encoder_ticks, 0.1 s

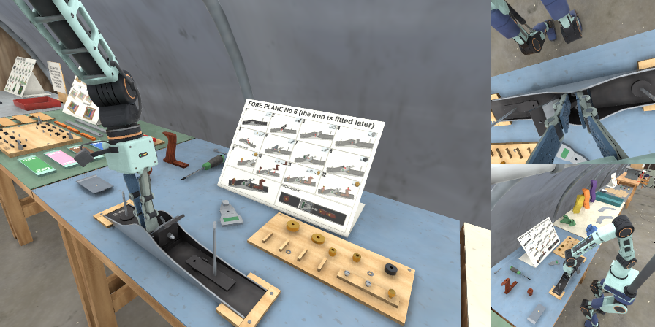R joints -53 26 -19 118 -3 44 37, 366 191 65, 0 -22 -98, 0 98 -22, 15. Torso joints 310. Base. Camera 99 -257 423, 74 53 -41, 60 -80 4
1444,2343,1829,3393,2019,2554,2468,15,310,0,0,2048

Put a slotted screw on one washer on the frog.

1444,2300,1822,3371,2005,2618,2464,15,310,0,0,2048
